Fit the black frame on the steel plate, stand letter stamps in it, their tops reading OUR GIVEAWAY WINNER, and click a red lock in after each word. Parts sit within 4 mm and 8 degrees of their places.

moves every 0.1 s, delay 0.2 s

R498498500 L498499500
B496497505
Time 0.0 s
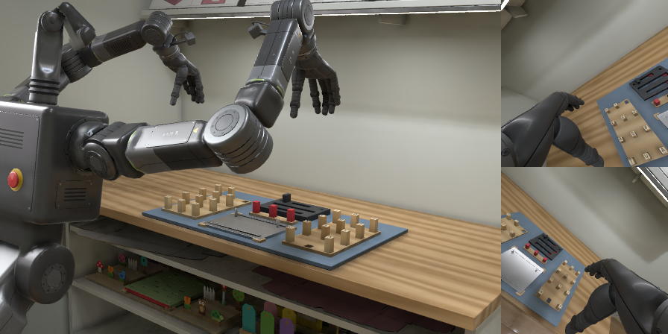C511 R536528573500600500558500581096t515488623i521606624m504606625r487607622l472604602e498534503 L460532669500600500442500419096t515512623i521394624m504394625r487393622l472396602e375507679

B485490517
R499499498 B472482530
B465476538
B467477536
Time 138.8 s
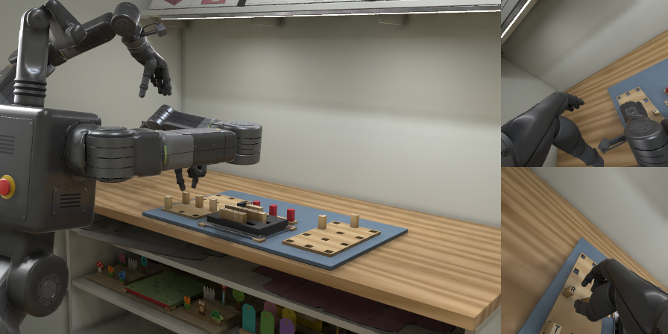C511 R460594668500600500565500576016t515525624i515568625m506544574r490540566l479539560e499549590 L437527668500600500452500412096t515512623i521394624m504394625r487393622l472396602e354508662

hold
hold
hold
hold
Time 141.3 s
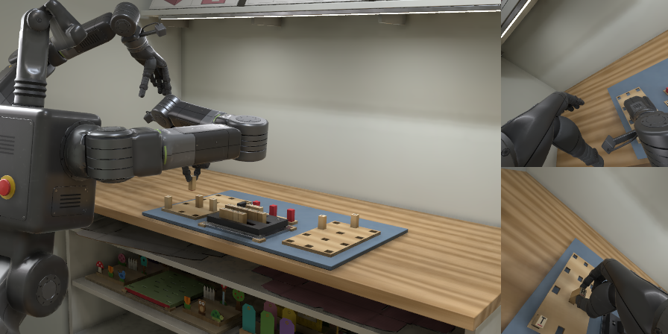C511 R466585661500600500565500576004t515532624i516559625m506544570r491540561l480539555e503546586 L437527669500600500452500412096t515512623i521394624m504394625r487393622l472396602e353508662

R534500452m500500497r499500497l500501498e523501442
R533499452e518501440
R533499451m500500497r500501498e514501436
R533499451m500500497l500501499
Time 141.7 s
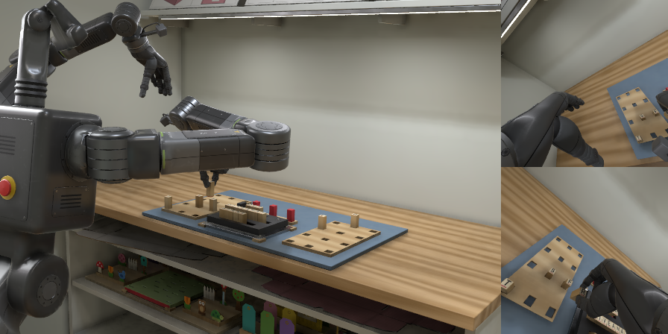C511 R481585641500600500565500576004t515532624i516559625m506544566r490540558l479540553e514546564 L438527668500600500452500412096t515512623i521394624m504394625r487393622l472396602e354508662

R533499452
R533499454t502510497m500501498r499501499l500501499
R531499456
R526499462
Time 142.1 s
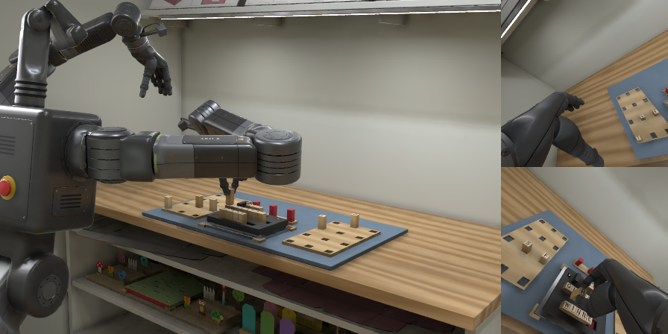C511 R495585621500600500565500576004t515532624i516559625m506544563r490541557l478541552e517547536 L438527668500600500452500412096t515512623i521394624m504394625r487393622l472396602e354508662

R520499470r500502499
R511498483500501499500
hold
hold
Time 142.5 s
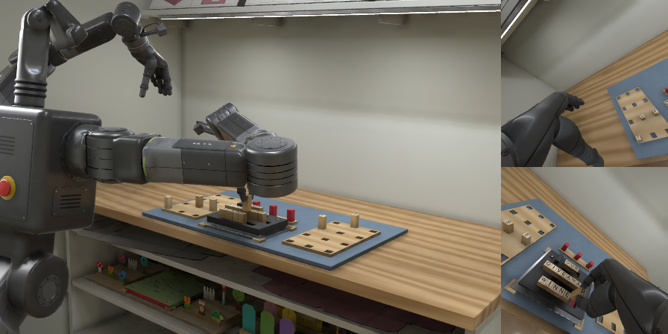C511 R505585606500600500565500576004t516533624i516559626m506545562r490542556l478541551e513548514 L438526668500600500452500412096t515512623i521394624m504394625r487393622l472396602e353508662

hold
hold
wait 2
R498499500
hold
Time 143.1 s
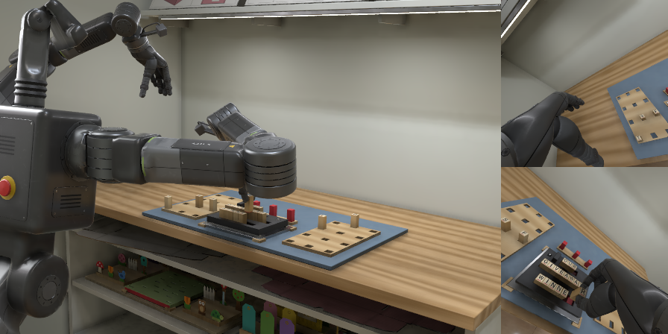C511 R505585606500600500566500575004t516533624i516559626m506545562r490543556l478541551e513548512 L438527668500600500452500412096t515512623i521394624m504394625r487393622l472396602e353508662

hold
R498498499
hold
hold
R500506500501502500500
